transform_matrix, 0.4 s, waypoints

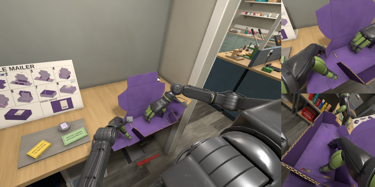R 469 46 876, 6 2 -100, -7 100 1, 86, tips 15 -5 124, 20 96 125, 4 95 125, -13 97 122, -28 98 106. L 437 247 897, 9 -57 -81, -100 -5 -8, 95, tips 15 9 124, 21 -102 125, 4 -101 125, -13 -102 122, -28 -101 104. Base. Camera 8 404 1454, 73 -37 -58, -39 -91 10
right matrix: -0.995 -0.074 0.062 0.469 -0.073 0.997 0.017 0.046 -0.063 0.013 -0.998 0.876; gripper: 0.086; thumb: 0.015 -0.005 0.124; index: 0.020 0.096 0.125; middle: 0.004 0.095 0.125; ring: -0.013 0.097 0.122; little: -0.028 0.098 0.106
left matrix: -0.004 -0.996 0.092 0.437 -0.817 -0.050 -0.575 0.247 0.577 -0.077 -0.813 0.897; gripper: 0.095; thumb: 0.015 0.009 0.124; index: 0.021 -0.102 0.125; middle: 0.004 -0.101 0.125; ring: -0.013 -0.102 0.122; little: -0.028 -0.101 0.104
base: 0.000 0.000 0.000

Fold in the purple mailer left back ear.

right matrix: -0.996 -0.077 0.054 0.469 -0.076 0.997 0.014 0.044 -0.055 0.010 -0.998 0.865; gripper: 0.071; thumb: 0.015 0.000 0.125; index: 0.021 0.096 0.125; middle: 0.004 0.096 0.126; ring: -0.013 0.097 0.121
left matrix: 0.101 -0.986 0.129 0.444 -0.928 -0.140 -0.345 0.223 0.359 -0.085 -0.930 0.894; thumb: 0.015 0.008 0.124; index: 0.021 -0.101 0.125; middle: 0.004 -0.102 0.125; ring: -0.013 -0.101 0.122
